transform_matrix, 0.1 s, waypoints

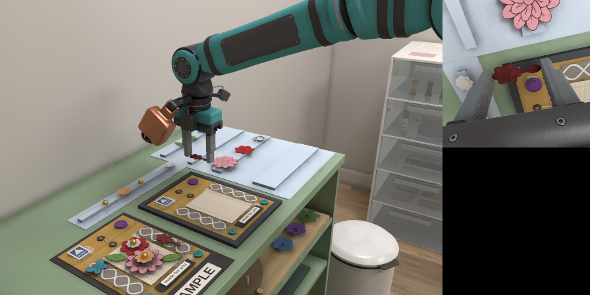R 711 -156 49, 0 0 -100, -98 19 0, 57. Camera 290 671 494, 36 -83 -42, -92 -39 -2
matrix: -0.190 -0.982 0.003 0.711 -0.982 0.190 0.002 -0.156 -0.003 -0.003 -1.000 0.049; gripper: 0.057

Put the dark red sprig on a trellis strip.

matrix: -0.192 -0.981 -0.005 0.667 -0.981 0.192 0.007 -0.133 -0.006 0.006 -1.000 0.049; gripper: 0.051
